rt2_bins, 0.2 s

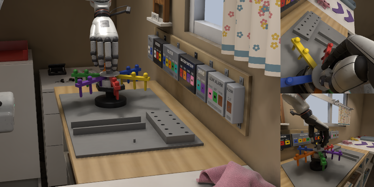R 575 37 168, 2 0 -100, -10 -100 0, 18, tips 21 50 176, 30 86 178, 6 91 178, -18 83 172, -39 86 155. Base. Camera 243 -1760 583, 23 93 -28, 97 -24 0

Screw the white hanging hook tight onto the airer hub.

0 128 127 128 128 128 69 250 128 128 128 128 128 128 128 128 128 128 128 128 128 128 128 128 128 128
